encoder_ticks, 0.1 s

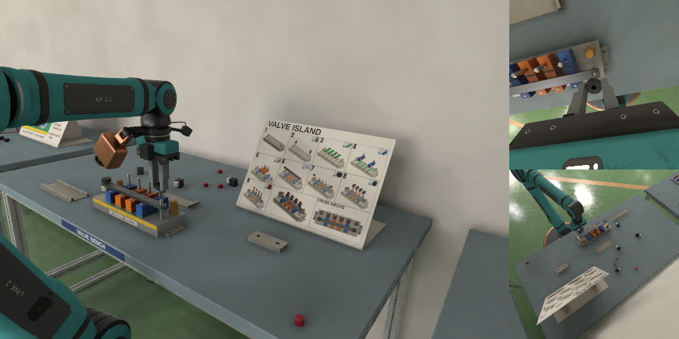R joints 0 -33 128 0 85 -168, 326 0 134, 0 0 -100, -21 -98 0, 26. Camera -385 -568 469, 88 37 -31, 40 -92 4
2045,1674,3507,2046,3011,142,26

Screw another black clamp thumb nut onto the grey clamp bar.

2044,1675,3529,2047,2990,141,14
